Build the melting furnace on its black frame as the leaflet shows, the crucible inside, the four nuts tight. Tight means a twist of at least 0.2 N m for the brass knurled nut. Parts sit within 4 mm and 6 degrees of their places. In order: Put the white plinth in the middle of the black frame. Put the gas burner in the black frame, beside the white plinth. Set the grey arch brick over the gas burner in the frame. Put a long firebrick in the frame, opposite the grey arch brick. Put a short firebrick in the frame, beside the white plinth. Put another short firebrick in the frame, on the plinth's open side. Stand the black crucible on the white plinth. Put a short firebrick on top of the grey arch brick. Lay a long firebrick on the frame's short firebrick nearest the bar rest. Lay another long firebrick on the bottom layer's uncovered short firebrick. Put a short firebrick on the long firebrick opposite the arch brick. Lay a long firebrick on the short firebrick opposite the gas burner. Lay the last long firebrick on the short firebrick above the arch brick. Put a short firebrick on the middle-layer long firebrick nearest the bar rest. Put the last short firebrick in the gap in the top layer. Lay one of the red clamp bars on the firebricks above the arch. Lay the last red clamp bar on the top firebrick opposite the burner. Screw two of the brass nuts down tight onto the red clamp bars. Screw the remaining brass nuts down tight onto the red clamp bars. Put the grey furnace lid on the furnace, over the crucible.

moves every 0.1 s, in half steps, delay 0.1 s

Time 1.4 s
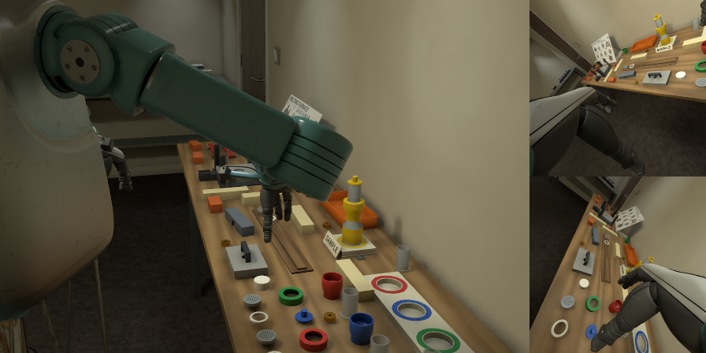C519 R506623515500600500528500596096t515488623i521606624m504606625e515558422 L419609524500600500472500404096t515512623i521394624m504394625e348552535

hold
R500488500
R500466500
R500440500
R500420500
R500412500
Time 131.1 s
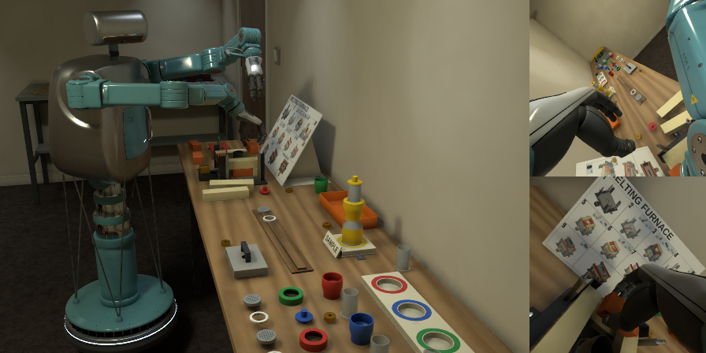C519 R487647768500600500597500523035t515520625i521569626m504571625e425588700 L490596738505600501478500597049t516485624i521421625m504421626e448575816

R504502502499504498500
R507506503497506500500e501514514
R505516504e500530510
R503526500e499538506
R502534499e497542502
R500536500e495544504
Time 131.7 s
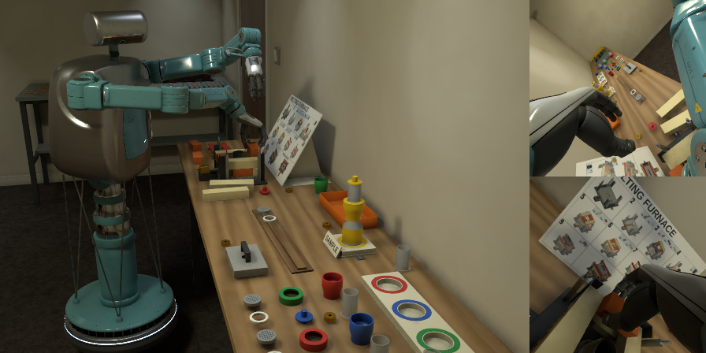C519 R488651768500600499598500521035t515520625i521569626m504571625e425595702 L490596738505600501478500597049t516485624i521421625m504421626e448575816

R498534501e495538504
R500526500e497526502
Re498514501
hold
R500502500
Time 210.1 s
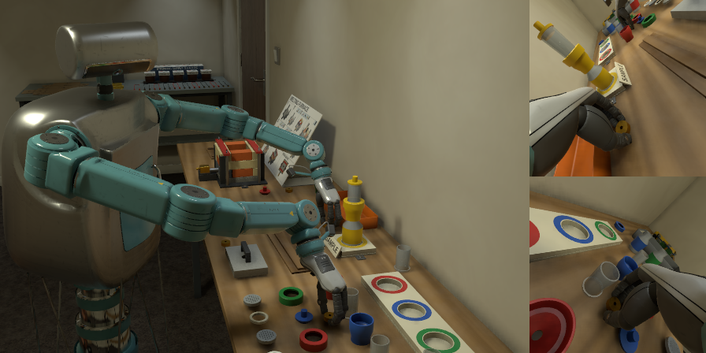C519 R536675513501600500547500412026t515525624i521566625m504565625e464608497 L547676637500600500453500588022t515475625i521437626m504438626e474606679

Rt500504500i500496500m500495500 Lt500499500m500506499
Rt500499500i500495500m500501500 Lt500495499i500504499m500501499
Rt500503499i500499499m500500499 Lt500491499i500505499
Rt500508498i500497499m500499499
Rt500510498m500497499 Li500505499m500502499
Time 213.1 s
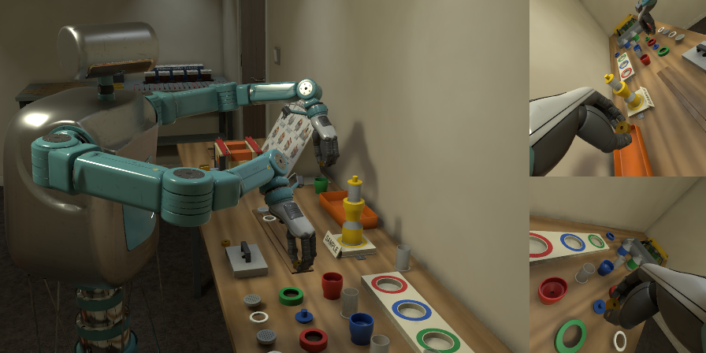C519 R521649528501600500555500416021t516527624i521563625m504562625e471595490 L542629651500600500446500584020t515474624i521438626m504440626e460588693

B500500566
B500500568
B500500565
B500500558
B500500548
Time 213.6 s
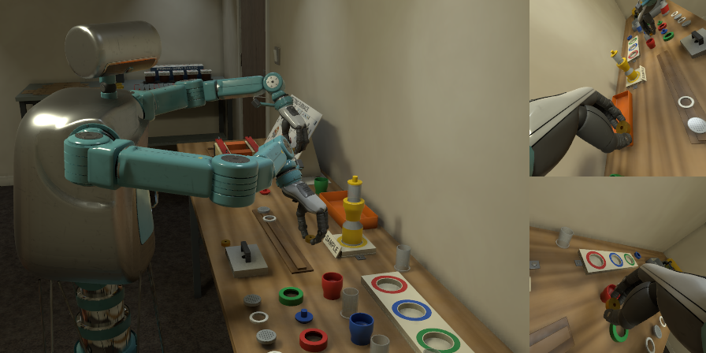C519 R529649563501600500574500433021t516527624i521563625m504562625e490595513 L519629687500600500426500568020t515474624i521438626m504440626e429588707

B500500535
Rt499506499m501497499 B500500520
B500502506
B500508499
B501517499
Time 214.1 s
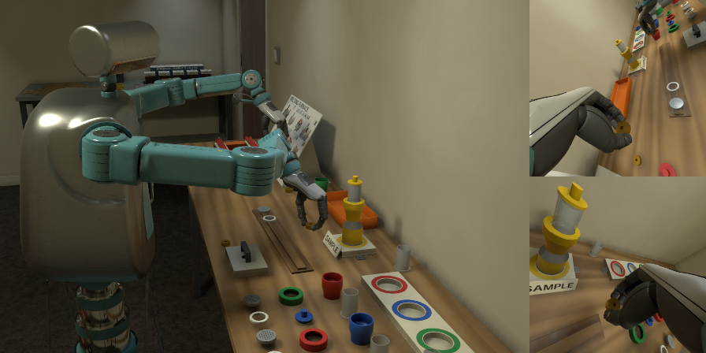C519 R530649576501600500580500440021t515527624i521563625m504562625e493595521 L508628698500600500421500561020t515474624i521438626m504440626e420588711

B501526500
B502535500
B502543500
Ri500496499 B502550500
B502556500
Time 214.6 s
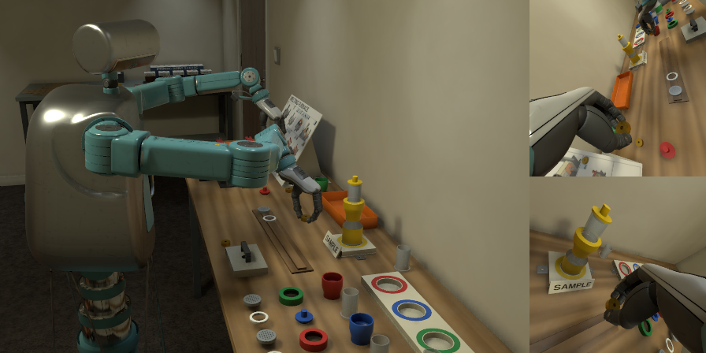C519 R527649594501600500580500439021t515527624i521563625m504562625e490595541 L505628716500600500421500561020t515474624i521438626m504440626e417588731

Rt500507499 B503561500
B503564500
B503566500
B503567500
B503567500
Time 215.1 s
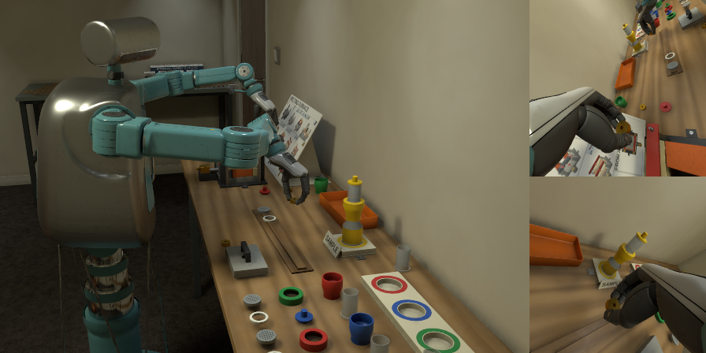C519 R520649629501600500580500439021t515527625i521563625m504562625e484595577 L499629751500600500421500561020t515474624i521438626m504440626e410588767

B503565500
B503562500
B503558500
B502552500
B502546500
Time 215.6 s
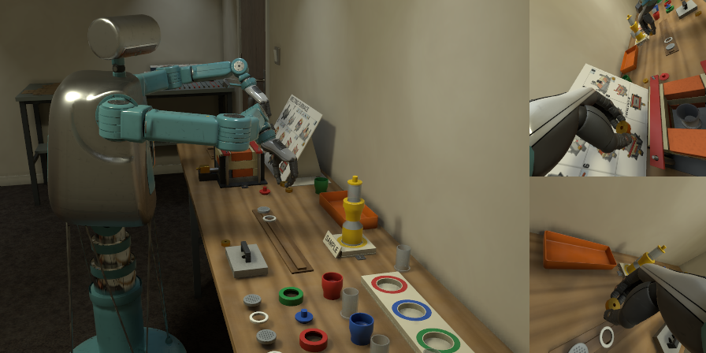C519 R514649663501600500580500439021t515527625i521563625m504562625e478595610 L493629785500600500421500561020t515474624i521438626m504440626e404588800

B502539500
B502531500
B501522500
B500513500
hold
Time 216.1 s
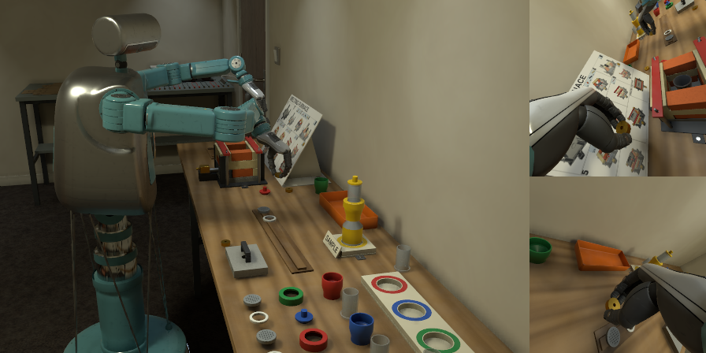C519 R511649681501600500580499439021t515527625i521563625m504562625e475595625 L489629803500600500421500561020t515474624i521438626m504440626e402588815

hold
hold
hold
hold
R496498508500492500500 L481500487500502500500
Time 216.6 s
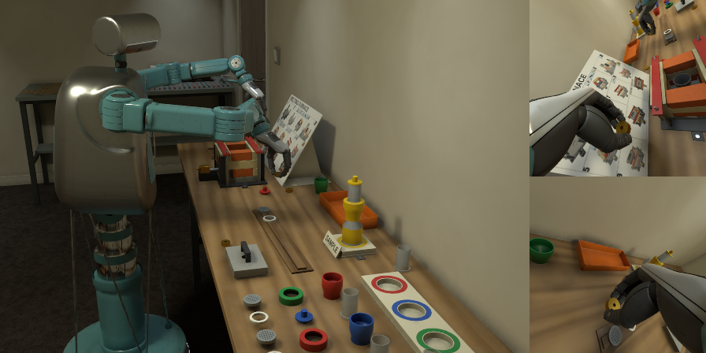C519 R511649681501600500580500439021t515527625i521563625m504562625e475595625 L489629803500600500421500561020t515474624i521438626m504440626e402588815

R495496516500484500500 L457502472500506500500
R492492526500474500500 L432506458500508500500
R490490534500468500500 L418512448500510500500
R488488538500464500500t501508498 L411518441500512500500
R488488541500462500500 L409524440498514501500
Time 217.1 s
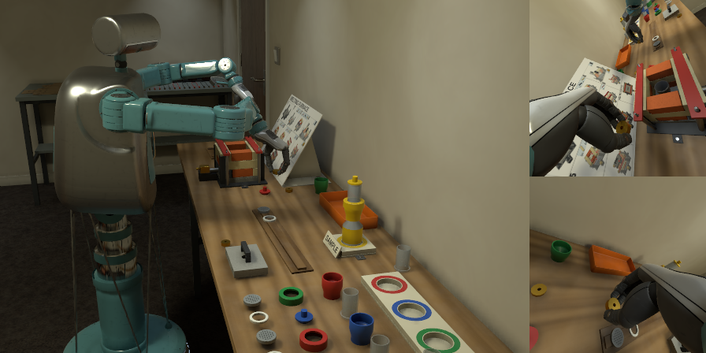C519 R509647687500600500590500457021t515527625i521563625m504562625e475593626 L474631793500600501425500566020t515474624i521438626m504440626e385589819

R488488541500462500500 L413528442498512501500
R488490541500462500500 L422530450498510501500
R488490541500462500500e501486502 L439526460498508501500
R488490541500462500500e501486502 L457520472498506501500
R489488540501462502500e500490500 L477510485
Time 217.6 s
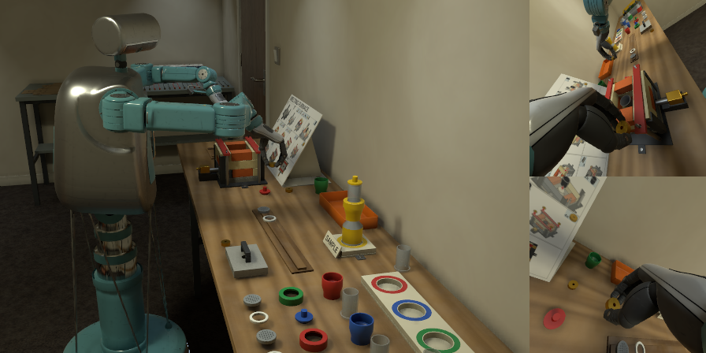C519 R506644698501600500600499491021t516527624i521563625m504562625e475591627 L455637780500600500431500572020t515474624i521438626m504440626e371589820

R488490541501462502500e500494503 L492504496
R488488541502462499500e500492507
R488490541500462500500
R486488542500460500500
R487488544500462500500
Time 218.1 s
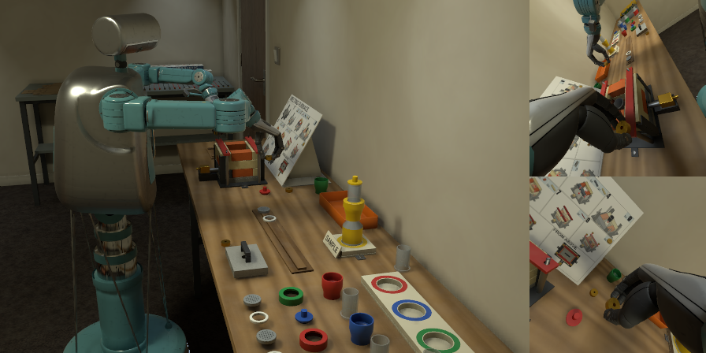C519 R502641709500600500597500526021t516527624i521563625m504562625e475589629 L453639779500600500432500573020t515474624i521438626m504440626e371589820

R487488544500462500500
R487488544501462502500
R487488544503462500500
R487488544502462499500
R487490544500462500500
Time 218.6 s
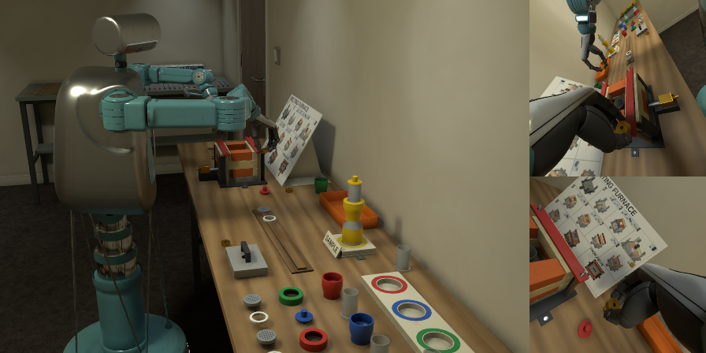C519 R499638720500600500582500558021t516527624i521563625m504562625e475589633 L453638779500600500432500573020t515474624i521438626m504440626e371589820

R486490545500462500500e498492524
R486490542500462500500
R486490542500462500500
R488496541500462500500
R488498538500462500500
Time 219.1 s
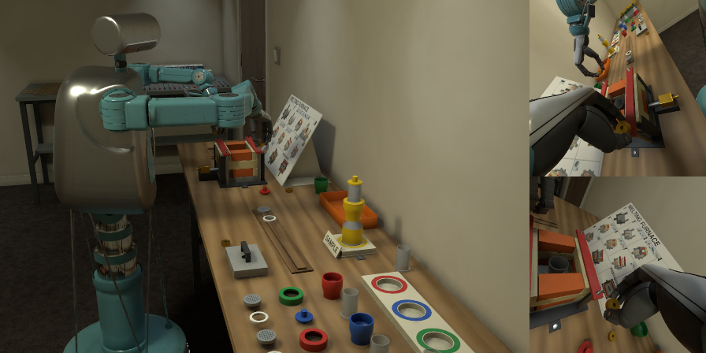C519 R495636732500600500557500582021t516527624i521563625m504562625e474588640 L453638779500600500432500573020t515474624i521438626m504440626e371589820

R489502533500464500500
R493506525502468499500
R495512516502476499500 Lt500491498i499508497m500502499
R497514507500482500500
R500510503
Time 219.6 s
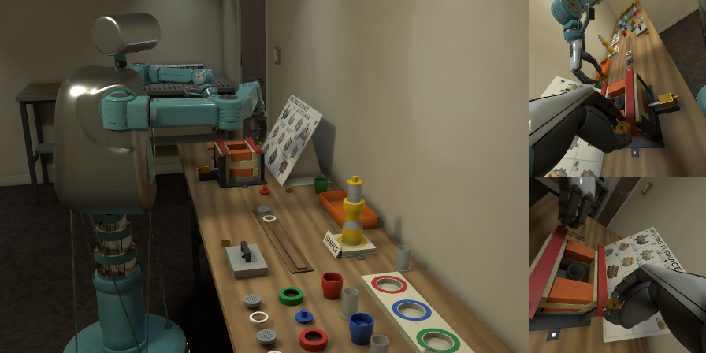C519 R493638739500600500532500595021t516527624i521563625m504562625e473592644 L453638779500600500432500573020t515474624i521438625m504440626e371589820

hold
R500500500
R500500500500500500500
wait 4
R500500497 L502500499
hold
hold
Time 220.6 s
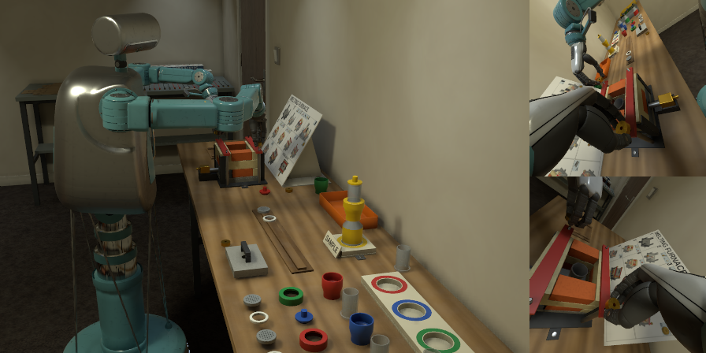C519 R493638739500600500529500596021t516527624i521563625m504562625e473592644 L453638779500600500432500573020t515474624i521438625m504440625e371589820

hold
R502502499 L502502499
R504504499498500501500 L504502495
R504506499 L505504494
L506504495
R500504500 L503504498
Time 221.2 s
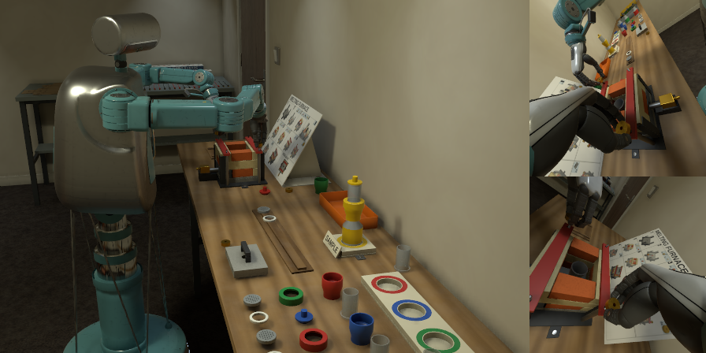C519 R494639738500600499529501596021t516527624i521563625m504562625e473592645 L454639778500600500432500573020t515474624i521438625m504440625e372589820

R500504500 L502504499
R500504500
R500504500 L500504500
R500506500 L499504498
R499506498 L499504498
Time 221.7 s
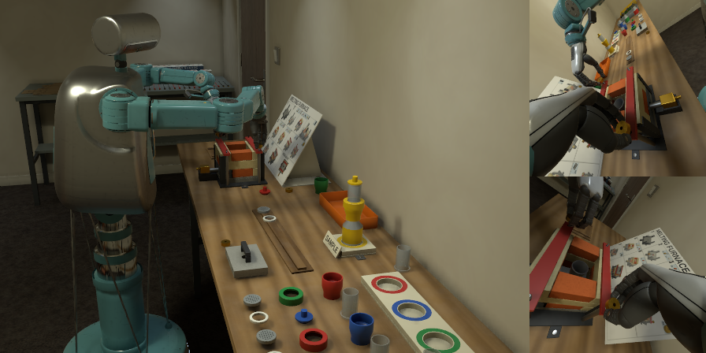C519 R494640739500600500529501596021t516528624i521563625m504562625e473593645 L454640778500600500432500573020t515474624i521438625m504440625e372589820

L500504500
L500506500t502490498i500507498
Rt499507498
hold
hold
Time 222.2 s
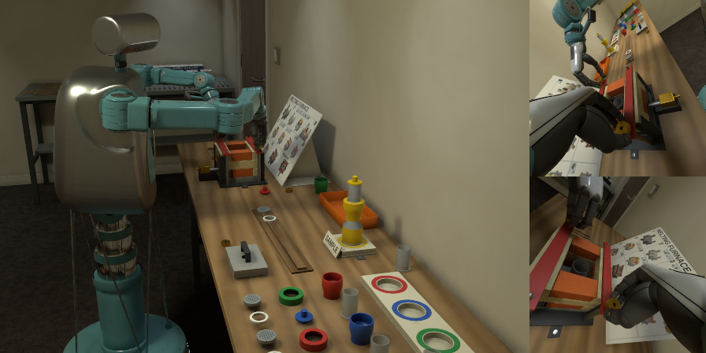C519 R494641738500600500529500596021t516528624i521563625m504562625e473593645 L454641778500600500432500573020t515474624i521438625m504440625e372589820

R499502498t500503499i500498499m500498499 L496504501t501495499i500503499m500501500
R497504500502500499500t501500500i500499500m500499500 L494506502t499500500i499500500m500501500
R497506500t500499500i500501500m500501500 L494506502t500501500i500499500m500499500
R499506496t500498500i500502500m500502500 L494506502t500502500i500499500m500499499
R504504482t500497500i500502500m500502500 L481504504t500503500i500498500m500498499
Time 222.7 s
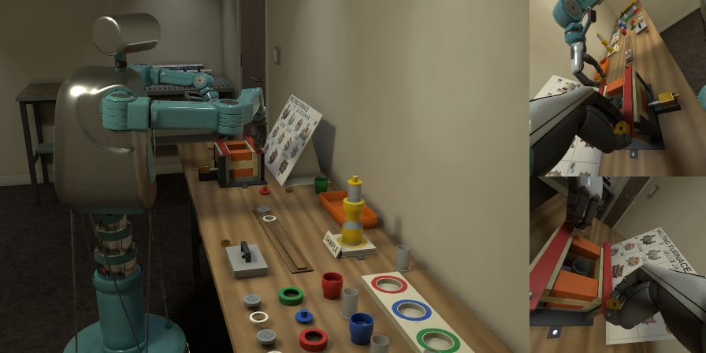C519 R494642738500600500529500596023t516527624i521565626m504564626e473594644 L454642778500600500432500573022t514475624i521436625m504438626e371589820

R512504472t500498500 L466504505
R527502468m500500499e505496476 L458504493t501500500
R536502479 L460504479501500502500t500499500
R531502512t500501500i499490498 L495504469m501513497
R509500550i499493498 L538502470t500499500m501511497
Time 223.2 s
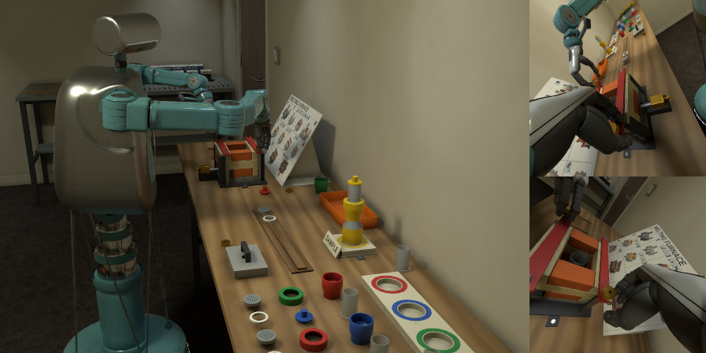C519 R499642734500600500529500596028t516525624i521569626m504566625e473594642 L447643775500600500432500573027t515476624i521434626m504433626e367589820

R462502557i500499499m500502500 L567502508i500498500m500499499
R422500539i500502500 L571500550t500499500m500494500
R417498498e506490478 L537496567
R446500470t509509500e512490452 L499498560t492490499
R498502460t502503500 L470502524t497495500
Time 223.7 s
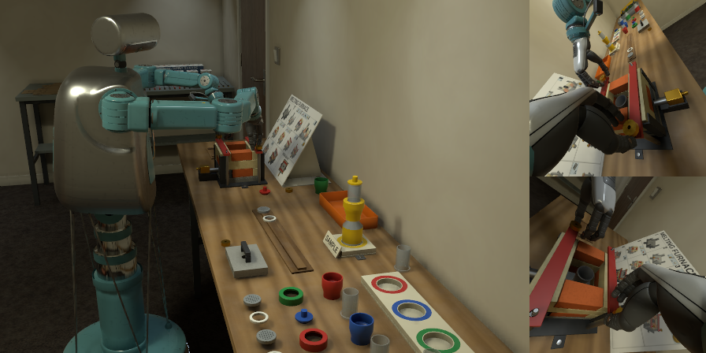C519 R487642741501600500529500596029t515524624i521567625m504568625e473593643 L458643783500600500431500573029t516477625i521433626m504433625e374590820

R527498473 L463498487t500498500
R544498483 L463500473
R556500479 L458504466
R553502474m499491498 L455502466i501511499
R548502478m499492498 L458502466i501511498m501505499
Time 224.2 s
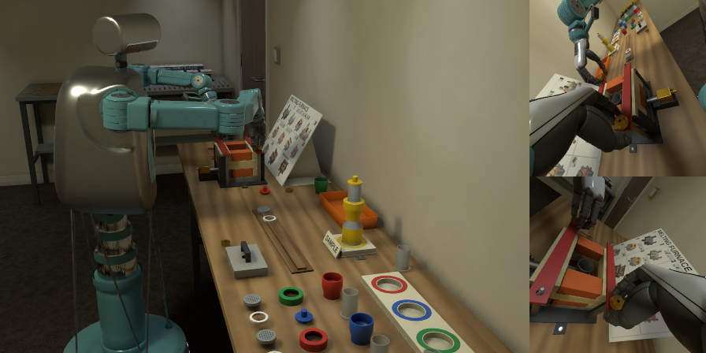C519 R494642735500600501529499596032t516526624i522575626m504571626e474594640 L451642779501600500431501573033t515474625i521428626m503425626e367589820

R532502514i499490499m500498500 L494502465i500504499m501510498
R509500550i500493499m500501500 L538500467i500499500m500508499
R463502559i500499500 L569502507m500502500e564504503
R424500538 L571500550m500499500e553504498
R417498498 L535496569e510500500
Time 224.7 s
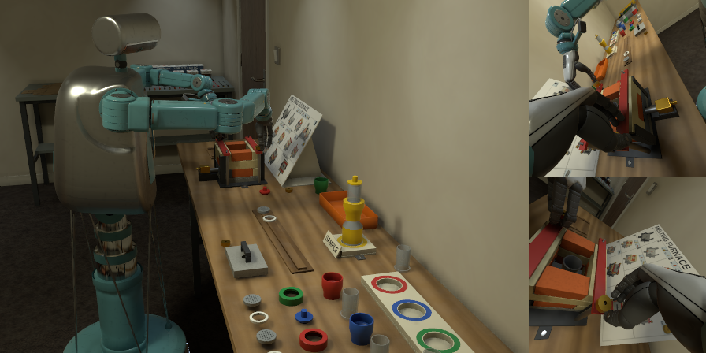C519 R496642741501600499530500595032t507521624i521566625m504568625e472593648 L456643775499600500432499573029t525478625i521433625m504434625e376590820

R444500471t509509499e512488452 L500500564t491492499
R498502460t502503499 L474502526t495494499
R529498472t500501500 L465498486t498498500
R544500483m500499500 L463500470
R555502480m499495499 L457504464
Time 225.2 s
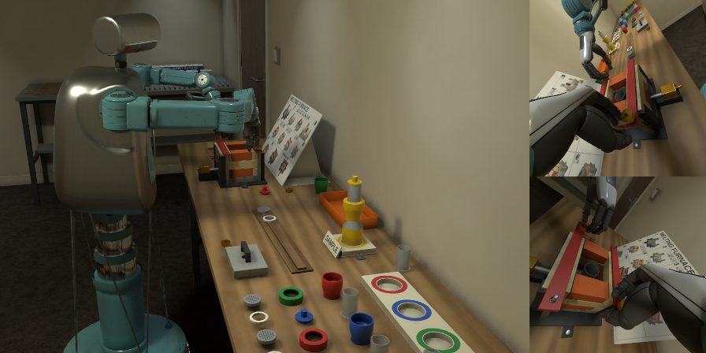C519 R489642737500600501528499596030t516526624i521567625m505574626e474592641 L454642783501600500431501573030t515474624i520425626m504432625e370589820

R551502475m499491498 L455502466i501510499
R548502478m500492498 L458502466i501510498
R531502512i499490499m500498500 L494502465i500504499m501510498
R509500550i500493499m500501500 L537502469i500499500m500508499
R463500559i500499500 L567502508m500502500
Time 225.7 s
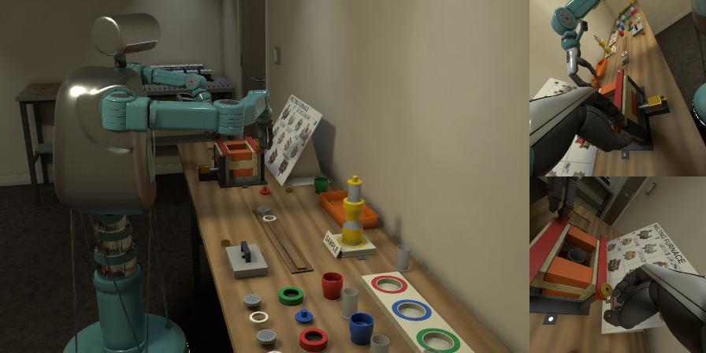C519 R499642736500600500529500596026t515526624i521567625m504566625e473594646 L449643773500600501432500573025t515474625i521434625m504432625e370589820

R424500538e497488517 L571500550m500499500
R417498498e506486478 L537498567t496499499
R446500470t510509499i500501500 L501498563
R498502460t503503499 L473502524t496495499
R527500473 L465498486t499499500
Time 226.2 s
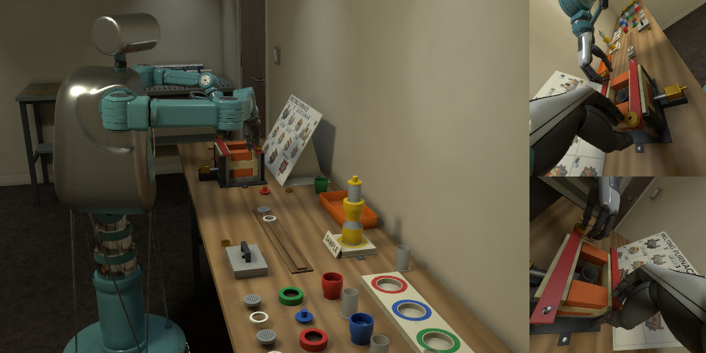C519 R486642738501600500529500596027t516526624i521567625m504568625e474592641 L457643785500600500431500573027t515475624i521432625m504432625e372590820

R544500483t499499500m500499500 L462500471
R556502479m499495499 L458504466t501500500i501505499
R551502475m499491498 L455502466i501511498
R548502478m500492498 L458502466i500511498
R531502512i499490499m500498500 L494502465i500504499m501510498
